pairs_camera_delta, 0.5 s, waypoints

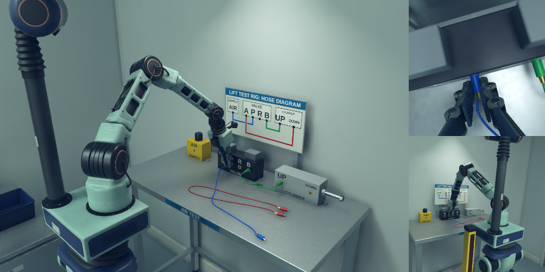R 109 121 1590, 25 79 55, 72 23 -65, 12. Base. Camera 738, -2 -94 -35

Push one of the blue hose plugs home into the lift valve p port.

position x=-3 y=+1 z=+0 rotation rx=-0.3 ry=-0.5 rz=+0.1 grip=+18 | base forward=+0 left=+0 turn_left=+0.0
